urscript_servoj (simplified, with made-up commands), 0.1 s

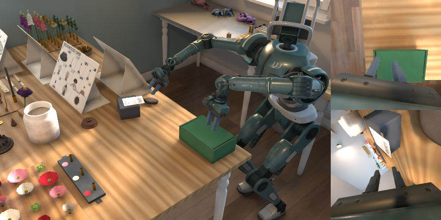R joints 72 65 -85 84 -35 18 -137, 633 -305 128, 75 56 -35, -46 6 -89, 34. L joints 124 33 -122 98 103 -71 61, 517 167 186, 23 5 -97, 6 -100 -4, 36. Torso joints 298. Base. Camera 1152 1205 1109, -30 -76 -57, -93 37 0
right: servoj([1.2565, 1.1280, -1.4910, 1.4644, -0.6194, 0.3142, -2.3902])
right: rq_move(177)
left: servoj([2.1559, 0.5679, -2.1274, 1.7047, 1.8042, -1.2332, 1.0615])
left: rq_move(172)
set_torso([0.298])
set_base([0.000, 0.000, 0.0000])

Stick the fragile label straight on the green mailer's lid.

right: servoj([1.1867, 1.1011, -1.4207, 1.4187, -0.5862, 0.3298, -2.4703])
left: servoj([2.1553, 0.5667, -2.1271, 1.7027, 1.8051, -1.2336, 1.0606])
